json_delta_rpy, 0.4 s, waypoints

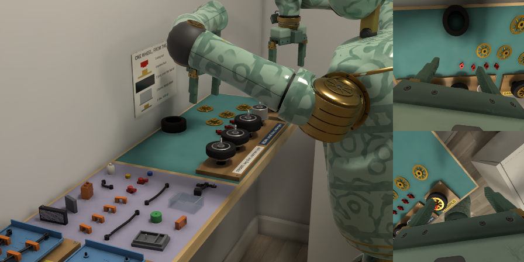R 482 -313 131, 0 0 -100, -32 -95 0, 110. L 552 33 115, 10 -1 -99, -8 -100 0, 82. Camera -271 1196 558, 55 -75 -36, -81 -59 -1

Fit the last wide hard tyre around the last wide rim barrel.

{"right": {"position": {"x": 0.0, "y": -0.1, "z": -0.1}}, "left": {"position": {"x": 93.4, "y": 18.1, "z": -58.1}, "rotation": {"roll": 0.0, "pitch": -0.3, "yaw": 15.1}}}
